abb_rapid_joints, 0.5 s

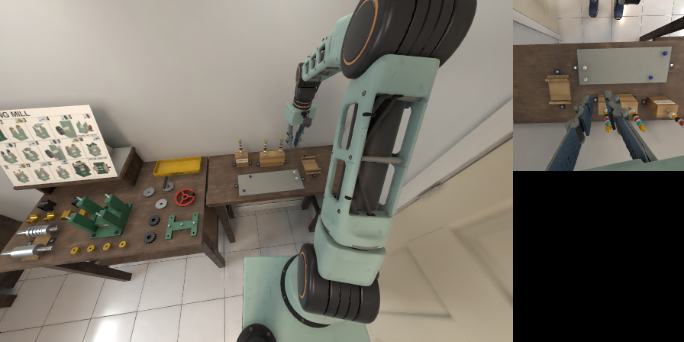R joints 10 30 8 95 -4 55 -20, 548 -34 224, 1 0 -100, -34 94 0, 24. Torso joints 414. Base. Camera -5 134 733, 62 -1 -79, -2 -100 0
MoveAbsJ [9.6,30.0,7.7,94.6,-4.5,55.2,-20.3], vmax, fine, tool0;
g_MoveTo 23.7;
Set_torso [413.8];
Set_base [0.0,0.0,0.0];

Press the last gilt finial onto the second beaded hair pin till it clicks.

Stop;
